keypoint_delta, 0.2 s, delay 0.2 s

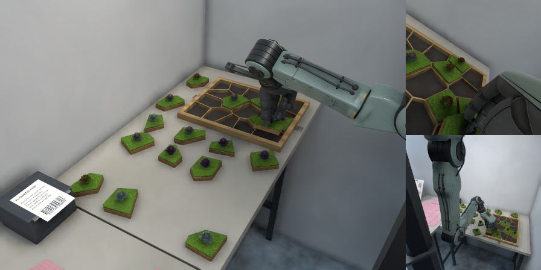R 206 590 892, 0 100 0, 62 0 79, 25, tips 20 34 149, 31 78 150, 8 78 150, -13 51 69. Base. Camera 671, 1 59 80, 100 -2 0

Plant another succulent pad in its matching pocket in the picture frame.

R499513500511500512493500489t500506498i499497499m500496499r500500501
